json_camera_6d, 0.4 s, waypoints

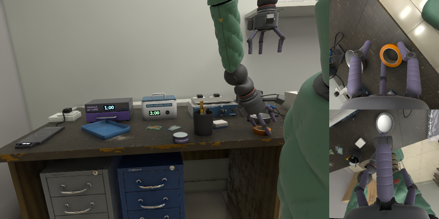R 392 -222 737, 5 97 23, 97 -10 21, 102. L 386 64 707, 59 76 29, -23 50 -84, 67. Camera 272, -5 -97 -23
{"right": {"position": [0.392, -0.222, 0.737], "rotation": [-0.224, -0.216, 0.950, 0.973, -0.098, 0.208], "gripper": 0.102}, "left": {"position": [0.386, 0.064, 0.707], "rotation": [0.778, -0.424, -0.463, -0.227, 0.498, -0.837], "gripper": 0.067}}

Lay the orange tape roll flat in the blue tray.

{"right": {"position": [0.392, -0.222, 0.737], "rotation": [-0.224, -0.216, 0.950, 0.973, -0.099, 0.207], "gripper": 0.102}, "left": {"position": [0.366, -0.036, 0.685], "rotation": [0.791, -0.431, -0.434, -0.193, 0.498, -0.845], "gripper": 0.063}}
